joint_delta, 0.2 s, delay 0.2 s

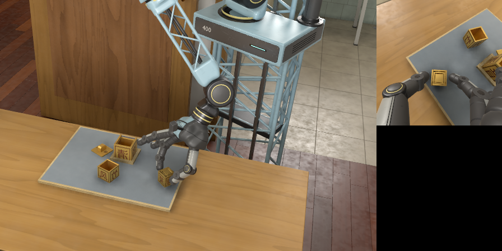R joints 14 63 44 132 54 -64 53, 599 143 54, 51 -19 -84, -27 -96 5, 46, tips 0 -36 176, 30 124 157, 0 33 178, -30 125 157. Torso joints 614. Camera 1535 868 1005, -68 -48 -55, -62 78 7

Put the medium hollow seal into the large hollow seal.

R500501499500499500501482t500511500i500500500m500490500r500500500
